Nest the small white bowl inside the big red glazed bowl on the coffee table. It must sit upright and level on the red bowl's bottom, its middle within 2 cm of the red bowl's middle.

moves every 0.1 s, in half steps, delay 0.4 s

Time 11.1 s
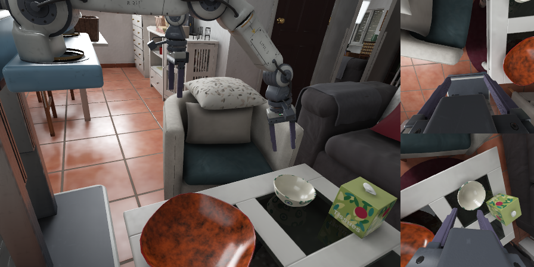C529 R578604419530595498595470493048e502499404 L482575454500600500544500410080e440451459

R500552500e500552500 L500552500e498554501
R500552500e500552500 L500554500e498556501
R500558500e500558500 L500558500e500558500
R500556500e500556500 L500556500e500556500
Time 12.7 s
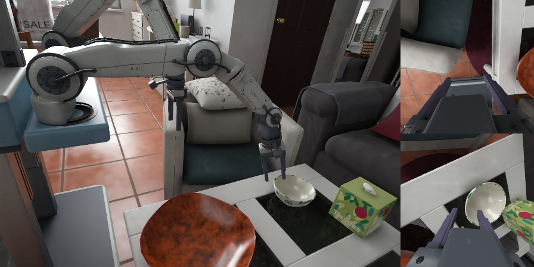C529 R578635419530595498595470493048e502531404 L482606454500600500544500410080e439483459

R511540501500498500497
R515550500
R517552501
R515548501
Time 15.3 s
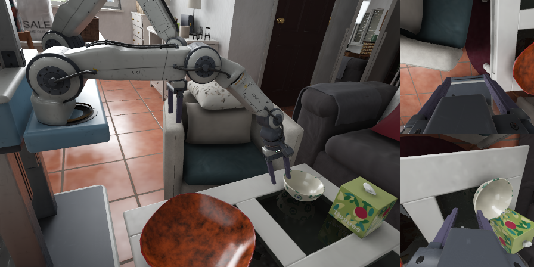C529 R584635418536593495591466524046e502534405 L482597454500600500544500410080e434478460

R548478493486470494500 L500464500
R538486494490480495500 L500470500
R528492495495488497500 L500476500
R516496497497494499500
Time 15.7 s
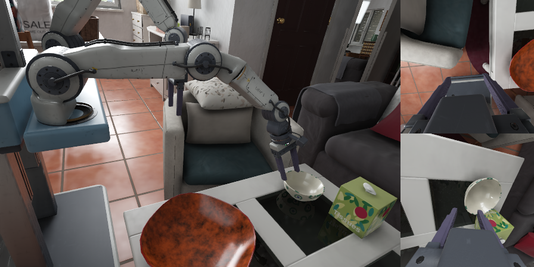C529 R591627417542591494581466548049e503533403 L482590454500600500544500410080e429475460

hold
hold
hold
hold
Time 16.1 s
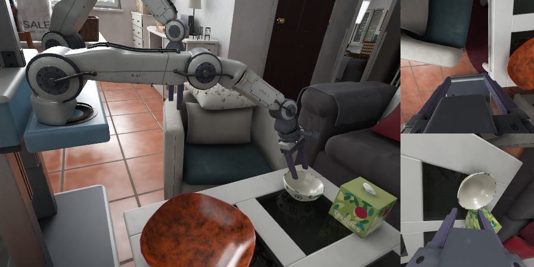C529 R597624416545589494572467561049e503539402 L482585454500600500544500410080e427473461

R500504500 L500504500
R500516500e500512500 L500514500e500516500
R500532500e500530500 L500532500e500532500
R500552500e500548500 L500550500e502548499
R500562500e500560500 L500562500e504556499
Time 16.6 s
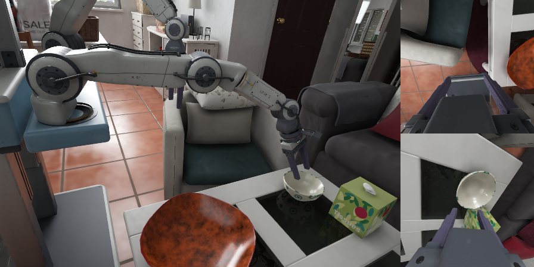C529 R598624416545589495571468562049e504540402 L482584454500600500544500410080e426473461

R500564500e500562500 L500564500e504558499
R500562500e500560500 L500562500e504558499
R501554502e500554500 L500556500e500554500
R501552502e500552500 L498554501e500554500
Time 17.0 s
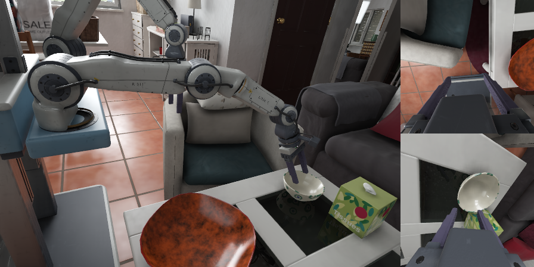C529 R598630415545589495571468562049e504544402 L482590454500600500544500410080e426477461

R500552500e500552500 L498552501e498554501
R500552500e500552500 L500552500e498554501
R500544500e500544500 L500544500e494552500
R500530500e500530500 L500530500e492540501
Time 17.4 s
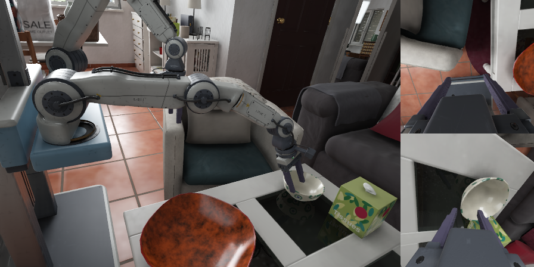C529 R598640416545589495571468562049e504554402 L482600454500600500544500410080e427486461

hold
hold
hold
hold
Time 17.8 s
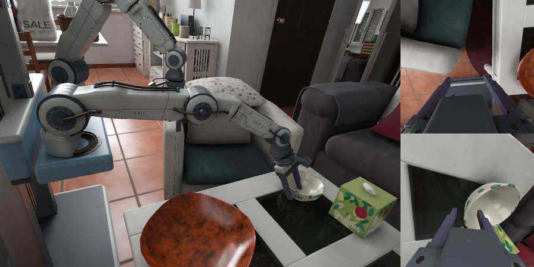C529 R598648416545589495571468562049e504563402 L482608454500600500544500410080e427495461

R500502500500500500464
hold
hold
hold
R500500500500500500487
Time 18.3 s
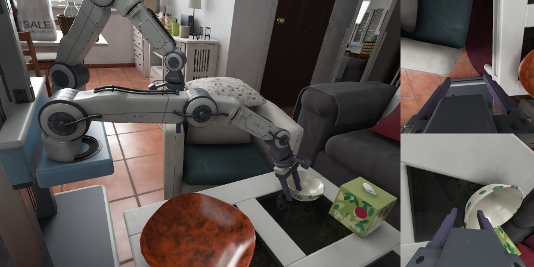C529 R598649416545589495571468562049e503565402 L482609454500600500544500410080e426498461

hold
hold
hold
hold
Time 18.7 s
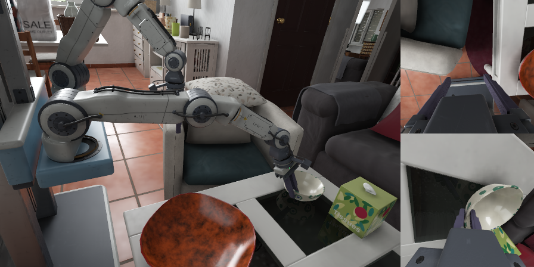C529 R598649416545589495571468562013e503565402 L482609454500600500544500410080e426498461

hold
R500492500
R500482500
R499462498
R497440499501504497500
R485418492501516497500
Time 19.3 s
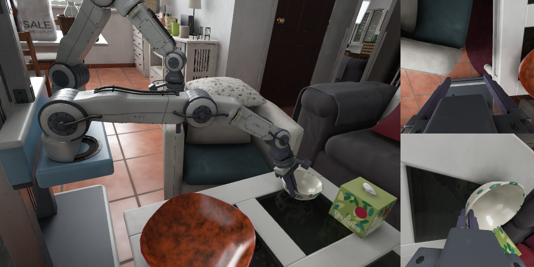C529 R598649416545589495571468562005e504565402 L482609454500600500544500410080e426498461

R468404485501528497500
R443404472501538497500
R421416463499544498500
R404440455500548500500
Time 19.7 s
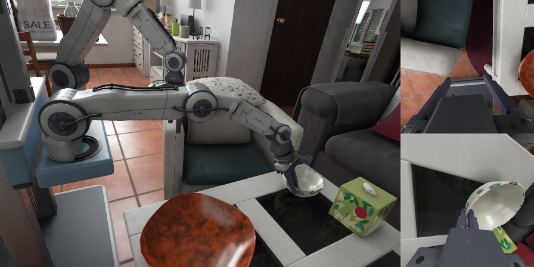C529 R598643415545589494572468562005e503561402 L482609454500600500544500410080e426498461

R394460452500548500500
R392478451502550499500
R394490450502550499500
R396496452500550500500
